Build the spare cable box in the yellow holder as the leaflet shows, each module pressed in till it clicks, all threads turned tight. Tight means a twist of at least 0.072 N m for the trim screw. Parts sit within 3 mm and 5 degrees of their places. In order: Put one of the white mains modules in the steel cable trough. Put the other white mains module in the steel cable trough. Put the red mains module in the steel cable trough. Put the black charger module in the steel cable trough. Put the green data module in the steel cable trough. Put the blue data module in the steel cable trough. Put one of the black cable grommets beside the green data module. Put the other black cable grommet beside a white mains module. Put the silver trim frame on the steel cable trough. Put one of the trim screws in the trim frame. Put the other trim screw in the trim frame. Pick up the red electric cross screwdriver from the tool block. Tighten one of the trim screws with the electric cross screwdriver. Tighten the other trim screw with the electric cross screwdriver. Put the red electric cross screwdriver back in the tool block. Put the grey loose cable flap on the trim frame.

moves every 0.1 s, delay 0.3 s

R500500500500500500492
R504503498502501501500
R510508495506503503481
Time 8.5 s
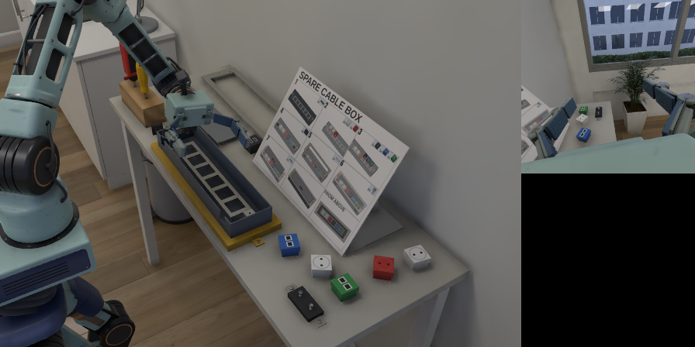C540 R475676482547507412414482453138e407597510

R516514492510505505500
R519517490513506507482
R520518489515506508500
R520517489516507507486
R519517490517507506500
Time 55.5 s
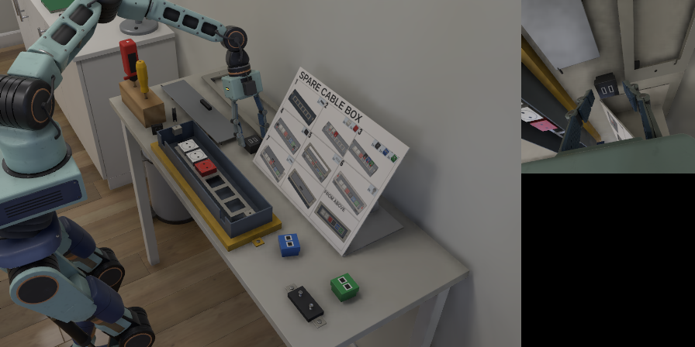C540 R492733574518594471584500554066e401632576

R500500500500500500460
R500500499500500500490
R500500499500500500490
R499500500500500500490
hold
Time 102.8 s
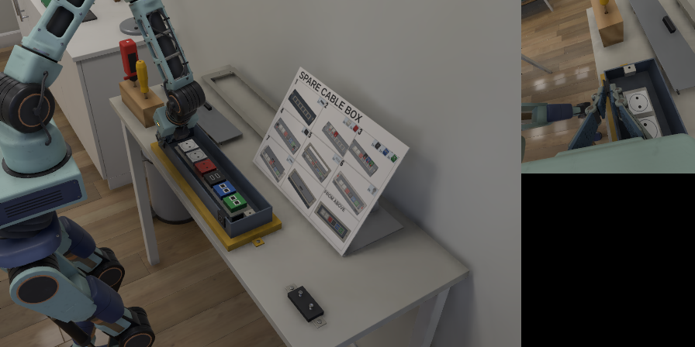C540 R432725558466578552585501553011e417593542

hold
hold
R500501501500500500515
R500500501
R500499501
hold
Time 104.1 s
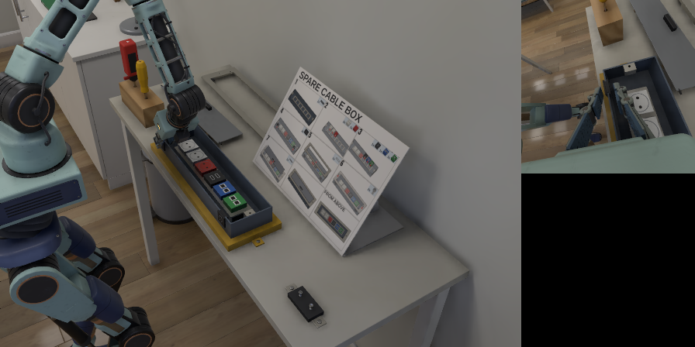C540 R432726559466578553585501553026e419595543

R510483515498500499503e483488499
R519487527497500498500e486495505
R525492537496500498506e489502511
R528496543496501498500e492508515
R529499543496501497505e495512517
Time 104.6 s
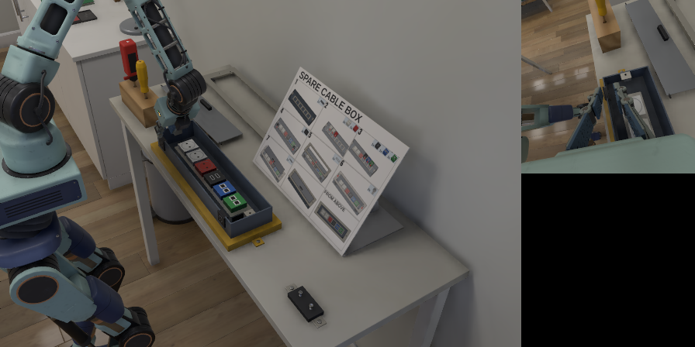C540 R434718562467579552585501553026e412589541

R530500543496501496500e497514519
R530501544496501496505e499517519
R530502544496501496500e501520519
R530502542496501496500e502522519
R530501543496501496500
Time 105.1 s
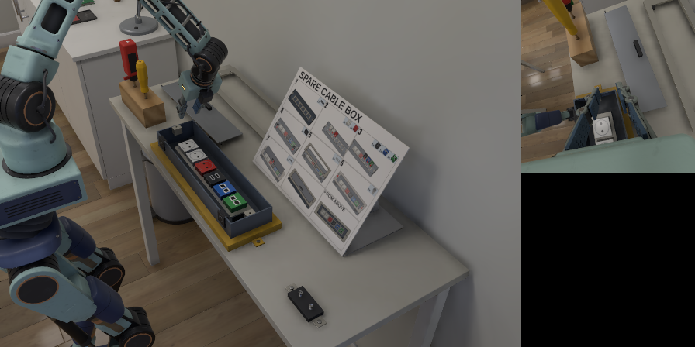C540 R449715584471584545585501552037e408593549

R529503543496501496500
R530506543496501496500
R530510541496501496500
R527516537497501497500
R522521531498501497500
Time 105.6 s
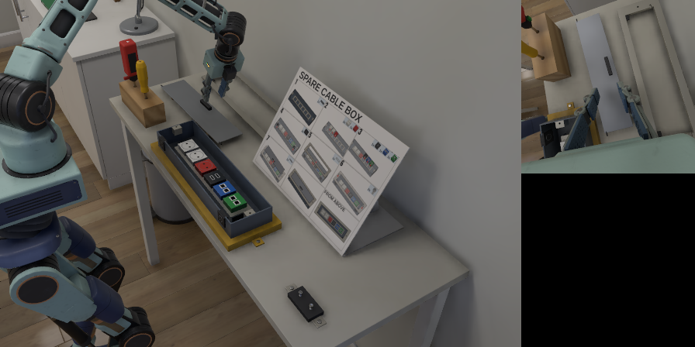C540 R464716608476590537586501552042e410607560

R515522519
R507519509500501498500
R503511502
hold
hold
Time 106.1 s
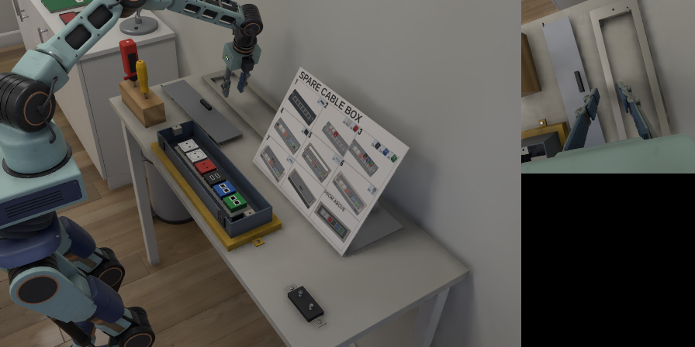C540 R476725626480593531586501551042e418626565

hold
R500501500
hold
hold
hold
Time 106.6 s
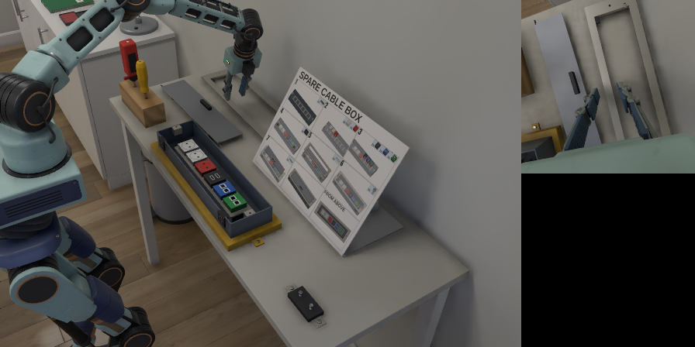C540 R477728626482593531586500551042e419628566

R500511498e498507503
R499523497
R498527498
R500521499
R500511500
hold
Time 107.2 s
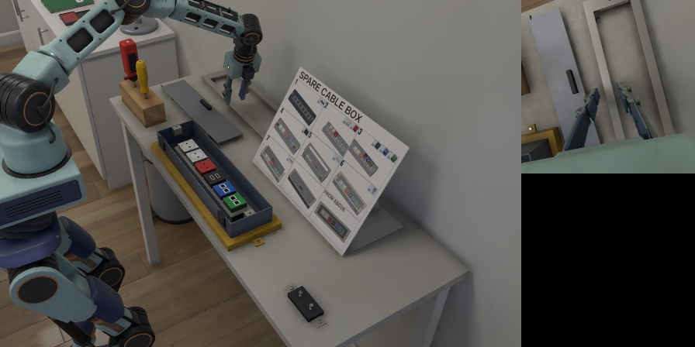C540 R477733626482593531586500551042e419631567

R500500500
R500500499500501500460
R500500500500501500460
R500500500500500500460
R500500500500500500464
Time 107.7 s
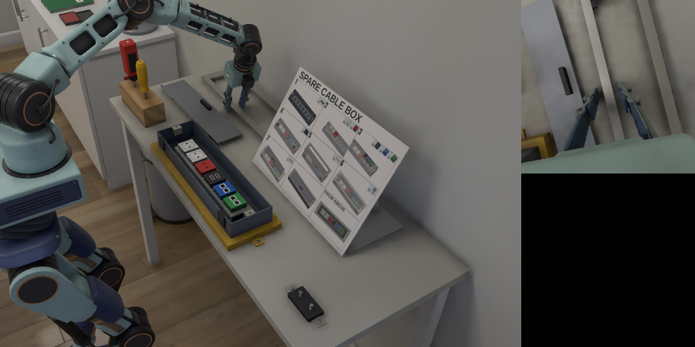C540 R477738625482593531586500551042e420634567

hold
hold
hold
hold
R500493500
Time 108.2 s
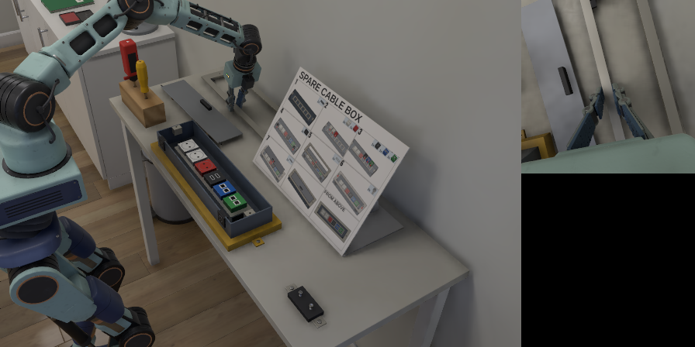C540 R477738625482593531587500550020e419634567

R500484500
R500471501
R500460500
R499450499
R499444498e489471495
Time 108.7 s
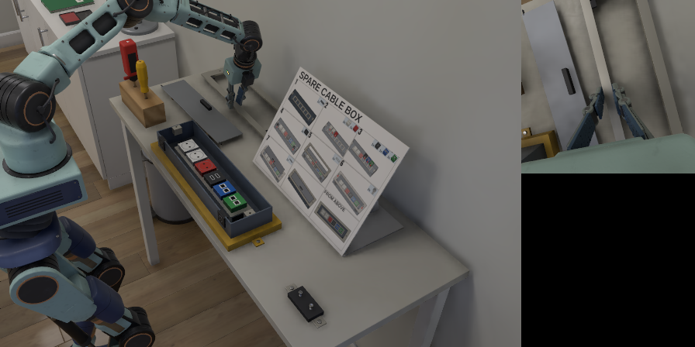C540 R476734625481593531587501550020e419632567

R498442497
R497443496
R495445494
R493445492
R491445488e485472489
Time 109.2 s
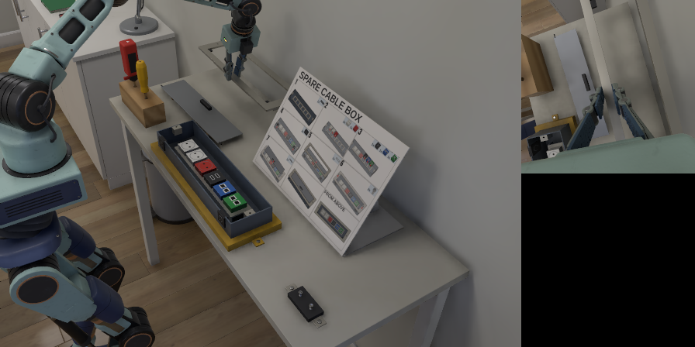C540 R476706624482593531587500550020e414618564

R488448484
R483456479500499500500
R478466473
R474481465
R472492457
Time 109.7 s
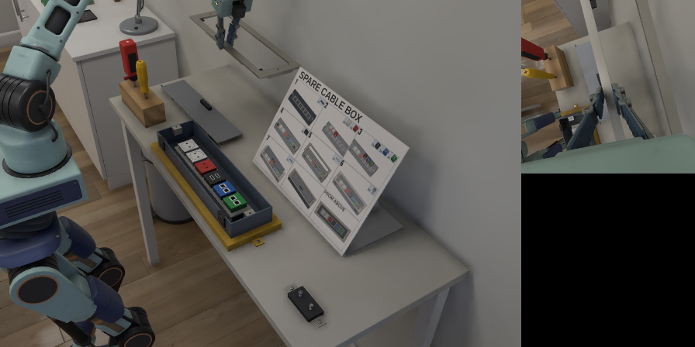C540 R471678618482593531587500550020e407602558

R475498452500499500500
R480499448e479473472
R485500446
R488500444
R493499445
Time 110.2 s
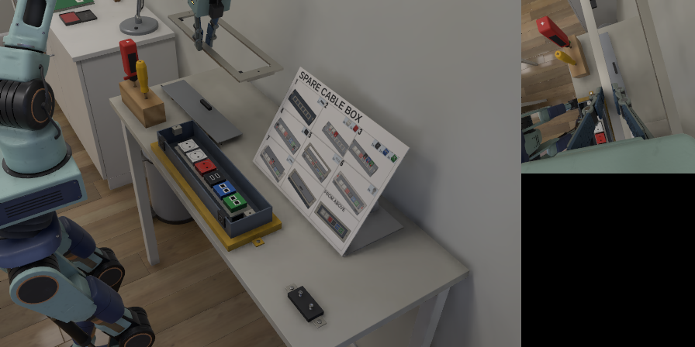C540 R458671596482593531586500551020e393583545

R496499444
R498499443
R499499443e498490474
R501501443
R501506446
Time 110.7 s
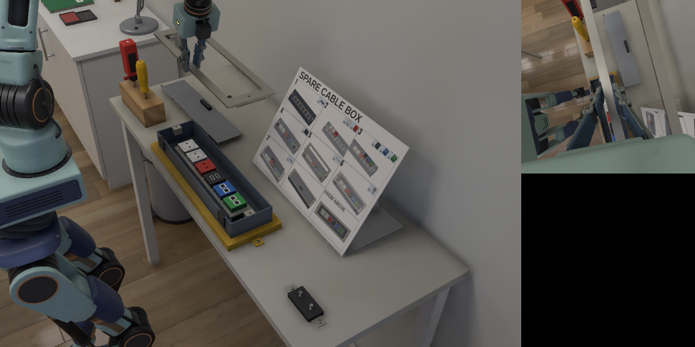C540 R453671566481593531586500551020e387572528

R501516448
R501526454500500499500
R501537463
R501545471
R500549480499500500500
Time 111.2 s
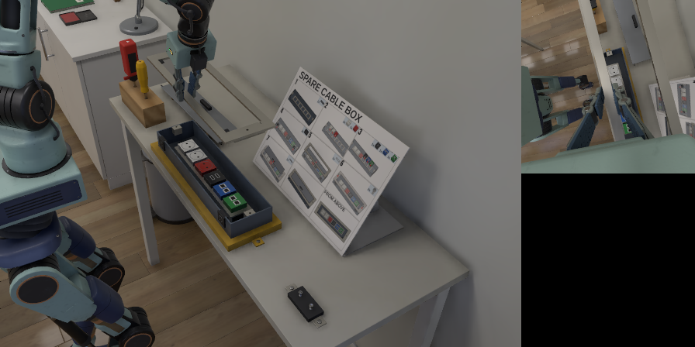C540 R453676537481593531586500551020e388569516

R500552486e535522524
R501552491e535524522
R500547495e531523516
R500536498500500498500
R500523499
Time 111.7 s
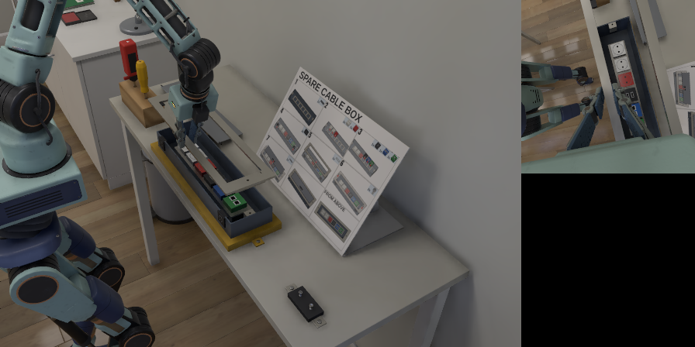C540 R453703524480593531586501552020e405577526

R500510499
R500502500
hold
hold
hold
